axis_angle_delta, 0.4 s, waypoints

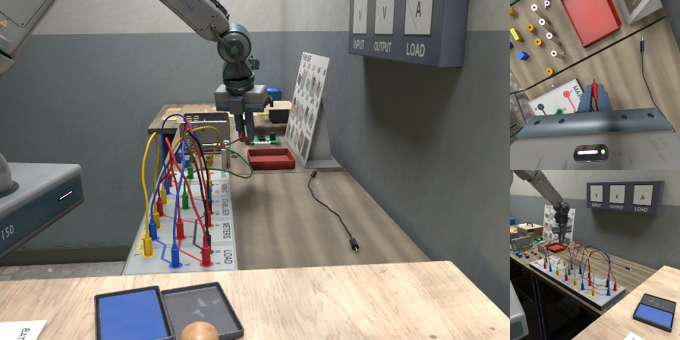R 512 362 116, 5 30 -95, 99 -17 0, 10. Base. Camera 695 -800 354, -13 96 -26, 99 14 -1

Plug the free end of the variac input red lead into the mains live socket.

position: -6.3 2.5 -1.5; rotation: -0.96 0.07 0.29 34.7; gripper: 0.0
base: 0.0 0.0 0.0
